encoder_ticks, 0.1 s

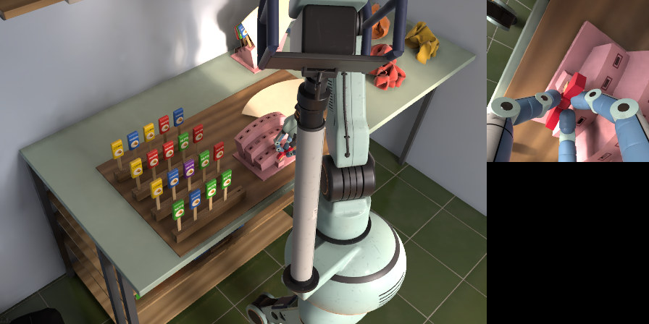R joints 34 15 142 56 22 -89, 276 -132 86, 18 15 -97, 98 2 19, 12, tips 0 -17 146, 11 6 144, -11 6 144. Torso joints 271. Base. Camera -436 800 1242, 48 -50 -73, -67 -74 6
2435,2218,3660,2684,2295,1040,12,0,-17,146,11,6,144,-11,6,144,271,0,0,2048

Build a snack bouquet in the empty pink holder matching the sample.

2429,2217,3659,2667,2292,1062,0,0,-5,140,5,-3,139,-6,-1,140,271,0,0,2048
